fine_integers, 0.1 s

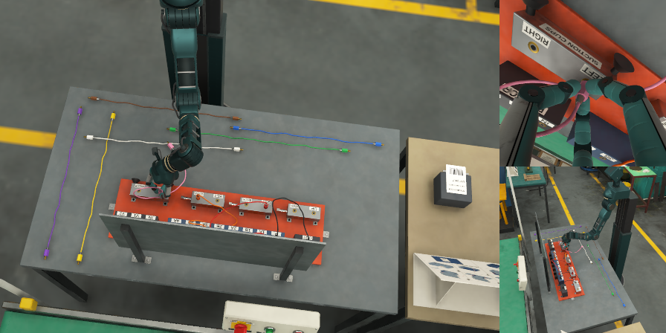R 525 -26 67, 29 -15 -95, -1 99 -16, 8, tips 0 -12 151, 11 6 151, -11 6 151. Base. Camera 1169 254 1927, -39 1 -92, -11 99 6
52513,-2586,6694,-494,28425,-2321,827,0,-1172,15141,1110,641,15136,-1107,639,15135,0,0,0

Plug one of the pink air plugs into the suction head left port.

52760,-2766,5389,-488,28465,-2327,1813,0,1102,13655,-1807,-1011,12851,1803,-1009,12835,3,0,1
